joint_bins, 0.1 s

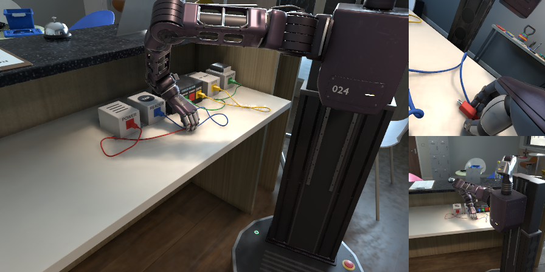R joints 106 62 125 91 45 69 -23, 40 -464 765, -15 5 -99, 16 99 3, 21, tips 13 23 105, 18 56 105, 3 56 106, -11 57 102, -23 58 92. Torso joints 600. Base. Camera 859 -68 1257, -80 -33 -51, -40 91 4

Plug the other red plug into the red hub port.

128 128 128 128 128 128 128 66 128 128 128 128 128 128 128 128 128 128 128 128 128 128 128 128 128 128 128
